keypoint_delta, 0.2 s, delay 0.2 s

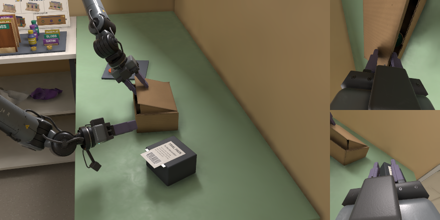R -101 640 914, 88 4 48, 39 -64 -66, 34. L -89 670 1215, 55 83 7, -82 56 -11, 39. Camera 1637, 0 54 84, 100 -1 0

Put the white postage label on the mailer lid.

R515502448483513515482493540 L519485504409524487481532497
